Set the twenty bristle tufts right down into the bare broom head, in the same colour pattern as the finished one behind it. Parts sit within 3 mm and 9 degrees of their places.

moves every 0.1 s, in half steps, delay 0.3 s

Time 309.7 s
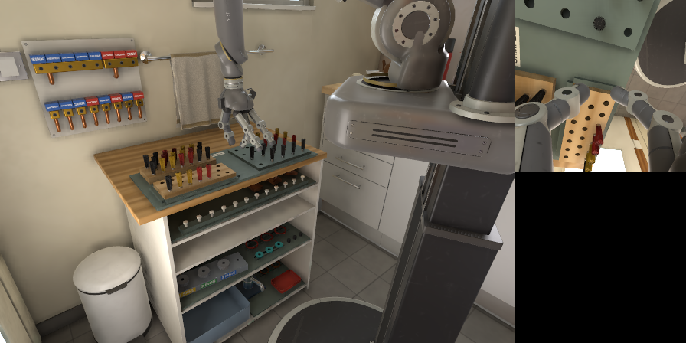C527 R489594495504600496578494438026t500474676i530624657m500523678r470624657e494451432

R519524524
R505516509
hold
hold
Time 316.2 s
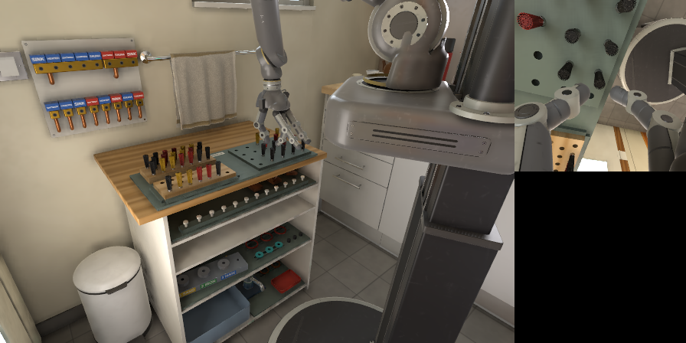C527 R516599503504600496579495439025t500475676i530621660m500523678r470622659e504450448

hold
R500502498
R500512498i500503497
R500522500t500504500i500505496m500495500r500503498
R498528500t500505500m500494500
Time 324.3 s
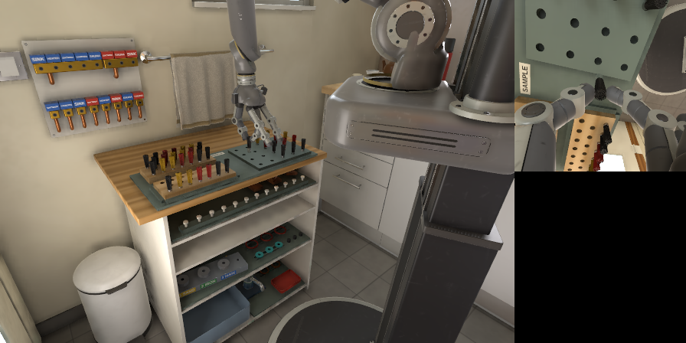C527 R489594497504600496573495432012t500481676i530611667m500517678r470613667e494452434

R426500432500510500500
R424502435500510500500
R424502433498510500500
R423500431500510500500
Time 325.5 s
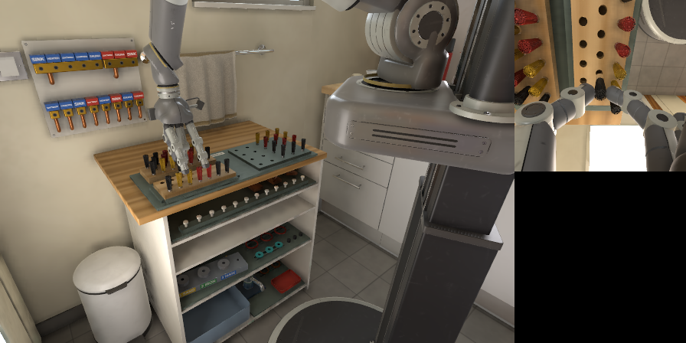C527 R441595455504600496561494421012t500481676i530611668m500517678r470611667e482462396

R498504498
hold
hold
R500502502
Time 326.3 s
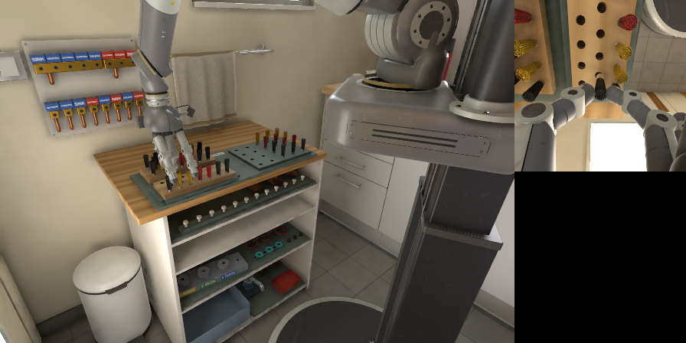C527 R437599452503600496560495420012t500481676i530611668m500517678r470611667e480466395

hold
hold
hold
R500506500
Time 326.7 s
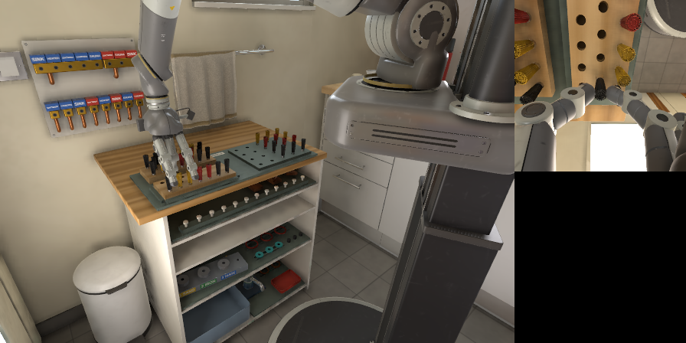C527 R437600452503600496560495420012t500481676i530611668m500517678r470611667e480467395

R500512500t500502499m500496499
R500510502t500501500m500499500
R500504502t500499500m500501500
Rt500498500m500502500
R500498500t500496500m500503500
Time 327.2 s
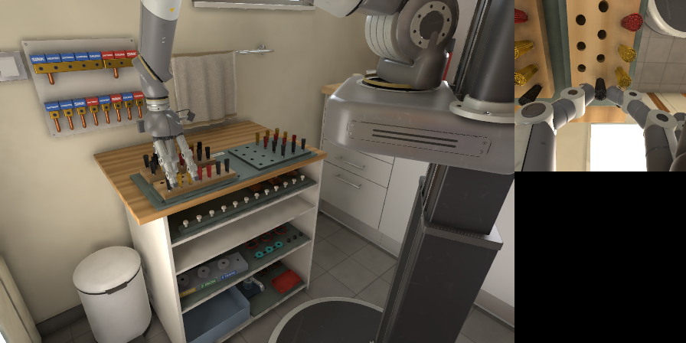C527 R437602452503600496560495420013t500481676i530611668m500518678r470611667e479468395

R500484500t500496500m500503500
R504470504t500496500i500504497r500504497
R516464516t500496500i500509494m500503500r500509494e514468512
R530468533i500511492r500510492e513468525
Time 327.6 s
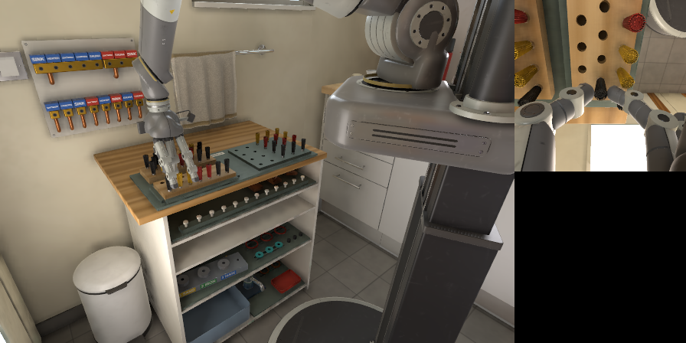C527 R437602453503600496560495420018t500479676i530611668m500520679r470611667e480467395

R549480555498496500500i500508493r500508494
R563492569500492500500i500504496r500504496
R567500575500492500500i500504496
R567500575500492498500i500505496r500505496
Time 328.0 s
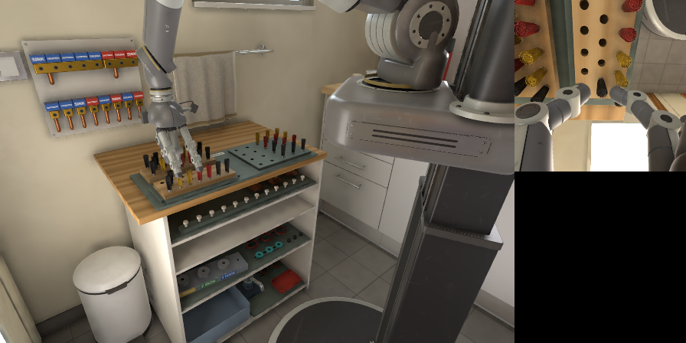C527 R444594460503600496561495421026t500475676i530621660m500523679r470619662e482460400

R567500575500492498500
R569500574500492500500i500505496
R569500574500492500500i500502498
R569500574500492500500
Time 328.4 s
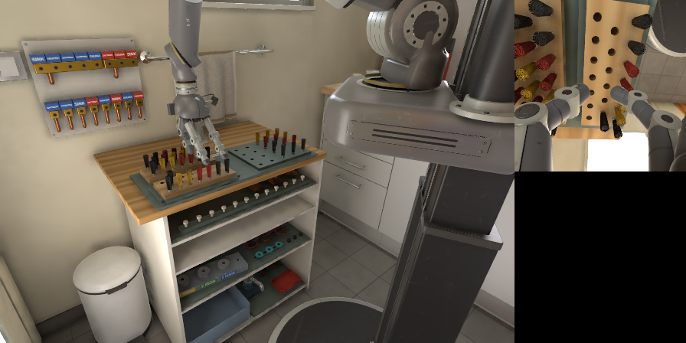C527 R459594476504600496567494426026t500474676i530623659m500523679r470623658e485458413

R567500575500492500500i500501499
R567498575500492500500
R567498575502492500500
R567500575502492500500
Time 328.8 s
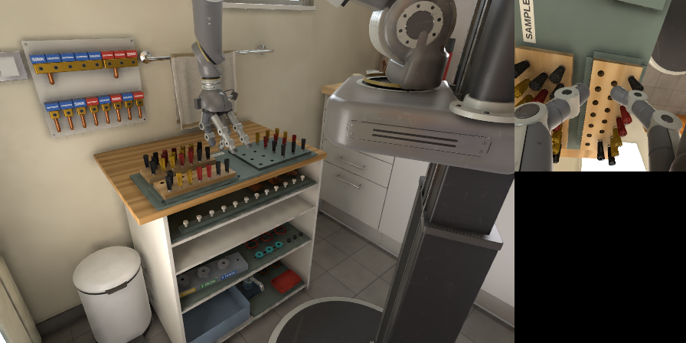C527 R473594491503600496571495430026t500474676i530623659m500523679r470625657e488456427

R567500573500492500500
R569500574500492500500
R569500574502492500500
R567500573502492500500
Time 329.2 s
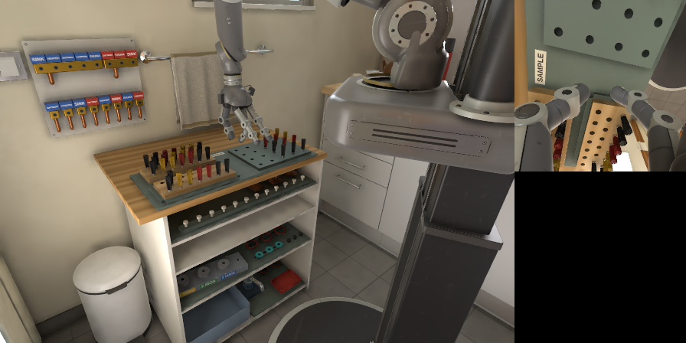C527 R490594509504600496576495435026t500474676i530623659m500523679r470625657e494457441

R563504569e533514559
R556510562e531518555
R539518542
R521522522
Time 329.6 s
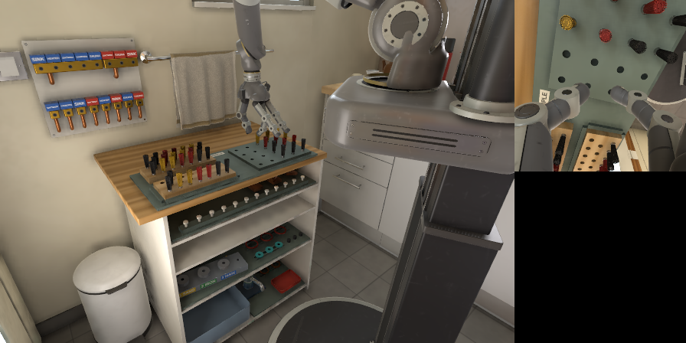C527 R503594524504600497579495439026t500474676i530623659m500523679r470625657e501460454

R507514507
R502504502
hold
hold
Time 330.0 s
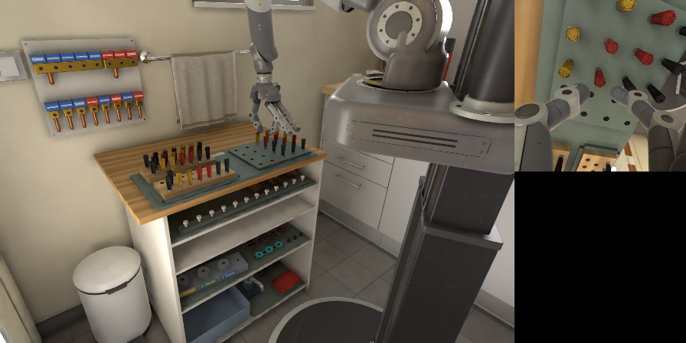C527 R511598532504600497579495439026t500474676i530623659m500523679r470625657e504463461

hold
hold
R500512500
R500524500t500505500m500494500
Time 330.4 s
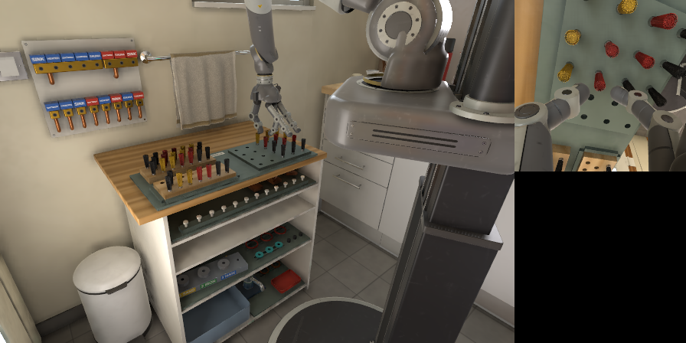C527 R511599532504600497579495439026t500474676i530623659m500523679r470625657e504463461

R500528500t500506500
R500524500t500506500m500494500
R500516498t500506499m500493499
Rt500506499m500493499
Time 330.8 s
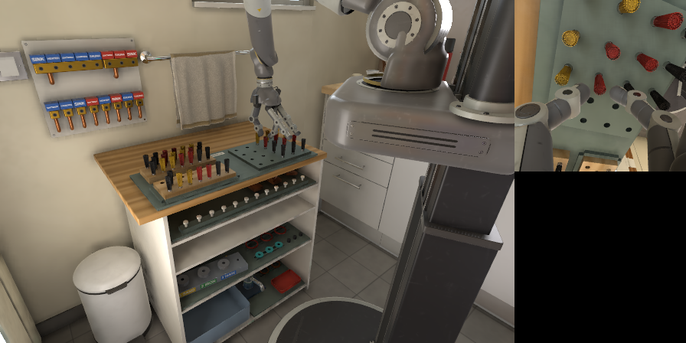C527 R511603532504600497579495439019t500477676i530623659m500519679r470625657e503466462

R500500500500500500500t500502499i500501499m500496498r500499501
R500496500t500503499i500499501m500495498r500495504
R500484500i500497503r500494505
R498470498i500496503m500495498r500493506
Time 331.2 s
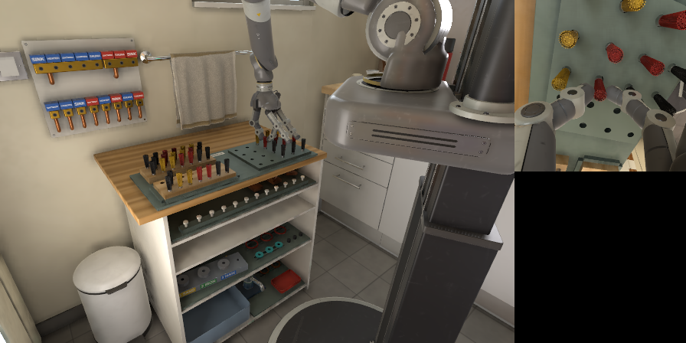C527 R511605532504600497579495439012t500481676i530623659m500516679r470625657e503468463

R491460489i500496503r500492506
R479456476i500497503
R460466454500504500500i500495504
R442480434500510500500r500497502
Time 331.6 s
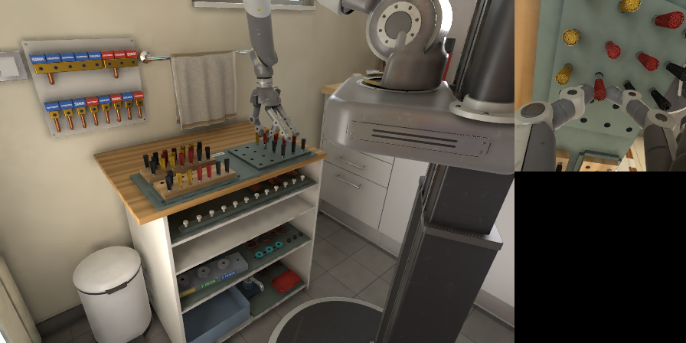C527 R509598530504600497579495439012t500481676i530618663m500516678r470615665e503463460

R432492421500512498500i500498501
R430496420498512498500
R430500420498510500500i500499500
R430500420500510500500i500497502r500499501
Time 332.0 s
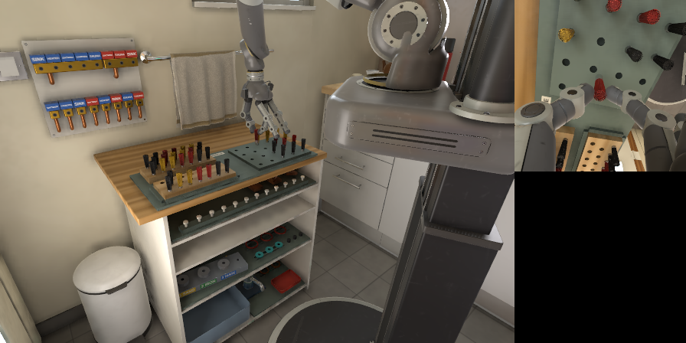C527 R496594515504600497575495433012t500481676i530613666m500516678r470612667e497458447

R428500418500512500500
R428500418498512500500
R430500420498510500500e481498438
R430500420500510500500e482500436
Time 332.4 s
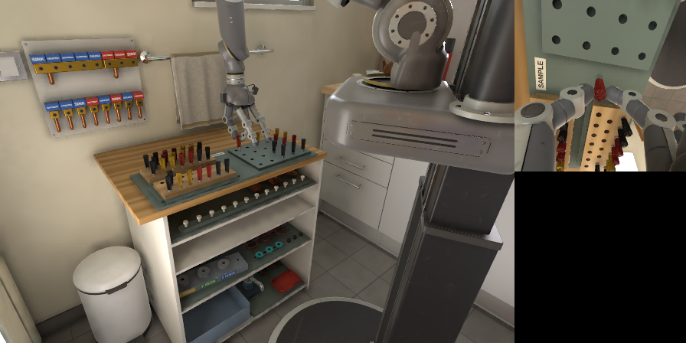C527 R480594497503600497568495427012t500481676i530611667m500516678r470611668e490456432

R430500420500510500500e484504435
R430500418498510500500e486506435
R428500420e487508437
R430502422e489510441
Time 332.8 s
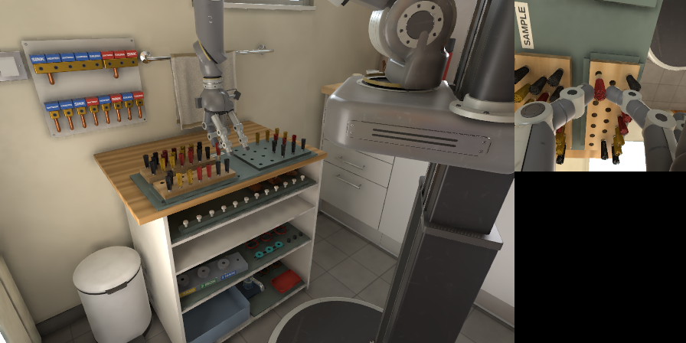C527 R466594481503600496563495422012t500481676i530611668m500516678r470611668e486456417

R435506425500500500500e492512447
R442510432
R458516453
R477520475
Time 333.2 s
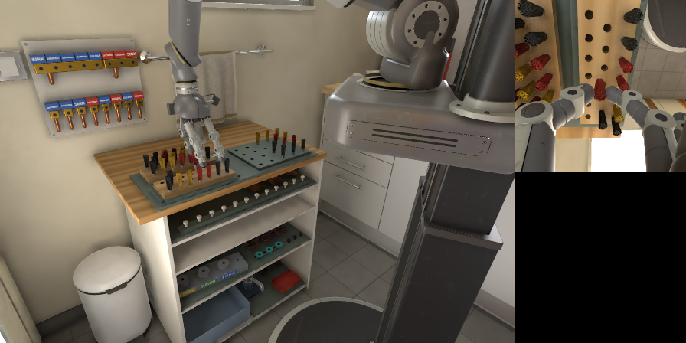C527 R449595462503600496561495421012t500481676i530611668m500516678r470611668e483459403

R491514491
R498504498
hold
hold
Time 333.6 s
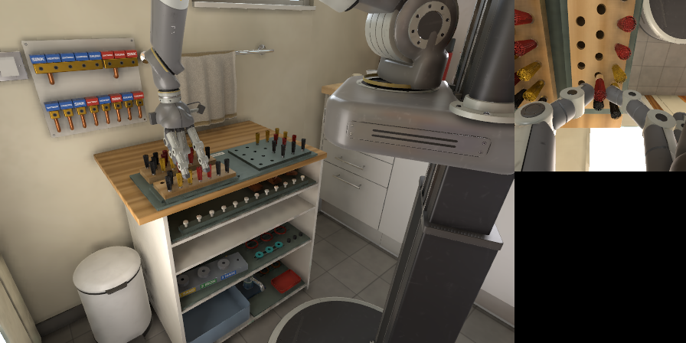C527 R444598457503600496561495421012t500481676i530611668m500516678r470611668e482462398

R500504504
R500506504
R500510502
R500512502
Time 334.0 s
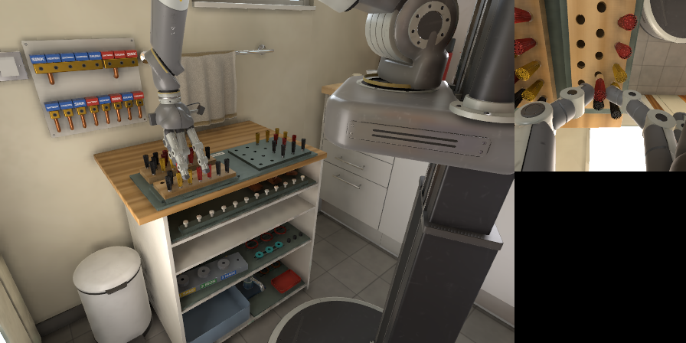C527 R444598457503600496561495421012t500481676i530611668m500516678r470611668e481462399

R500510502
hold
hold
hold
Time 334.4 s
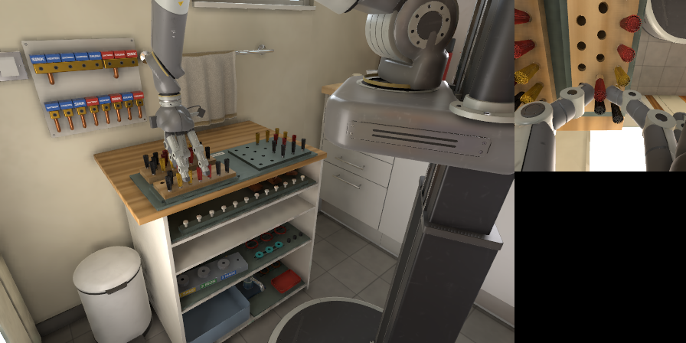C527 R444601458503600496561495421012t500481676i530611668m500516678r470611668e481464400

R500506498
R500512498t500502499m500497499
R500510500t500501500m500499500
Rt500499500m500501500
Rt500498500m500502500
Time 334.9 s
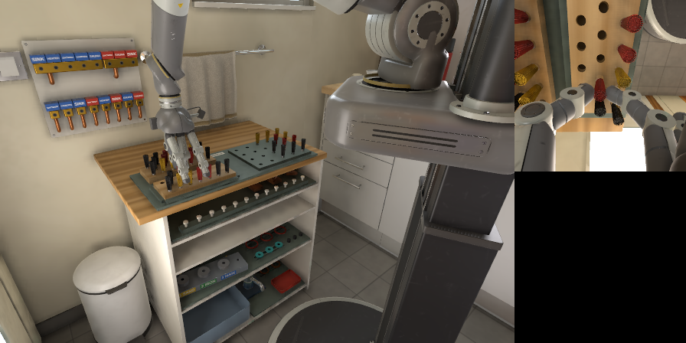C527 R444602457503600496561495421013t500481676i530611668m500516678r470611668e480465400

R500498500t500496500m500503500
R500484500t500496500m500504500
R504468504i500505497r500505497
R517462522t500497500i500509493m500504500r500509493
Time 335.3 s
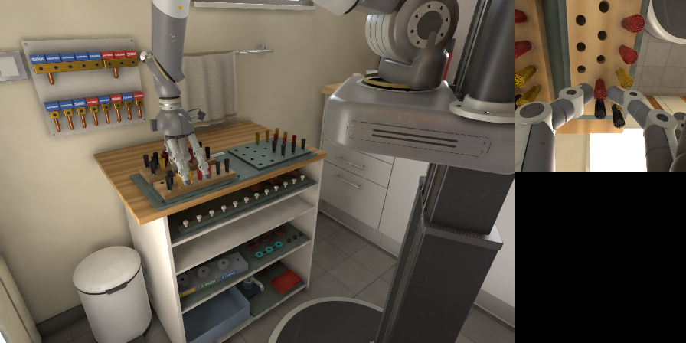C527 R444602457503600496561495421017t500479676i530611668m500519679r470611668e480465400

R529468543i500510492r500510492
R544482567500496500500i500508493m500501499r500505496
R556494582500492500500i500506495r500509492
R559500588500492500500r500505496
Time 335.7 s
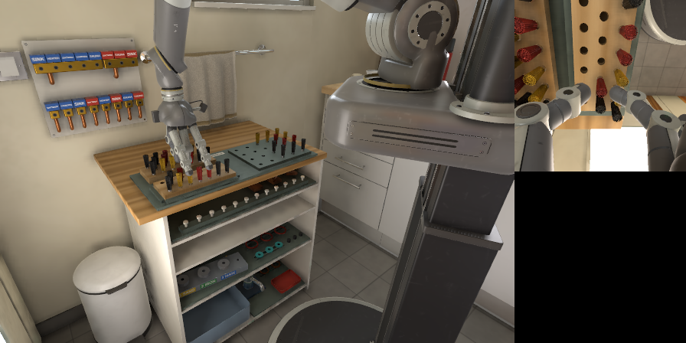C527 R448594464503600496561495421025t500475676i530620661m500523679r470617663e483460402

R559500588500490500500r500505496
R561500587500490500500
R561500587500490500500
R561500587500490498500
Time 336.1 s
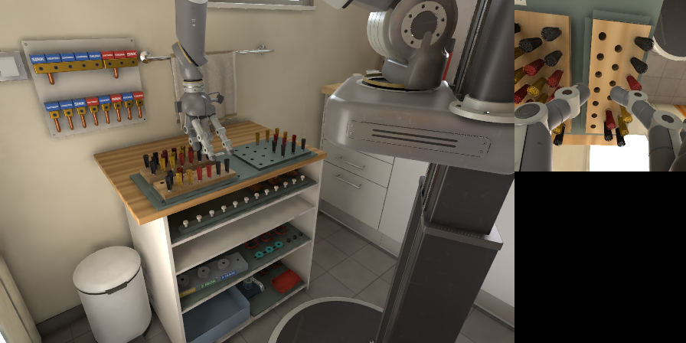C527 R460594481503600496566495425025t500475676i530624657m500523678r470623659e485458416

R559500588502492500500r500502498
R559500588502492500500e524504570
R561498587500490500500
R561498587500490500500
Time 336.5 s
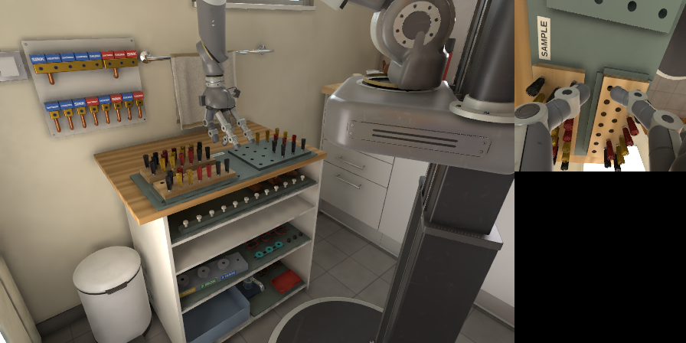C527 R474594501504600496571495430025t500475676i530624657m500523678r470623659e488460431

R559500588500492500500r500503497
R558500586502492500500
R558500586502492500500
R558504584
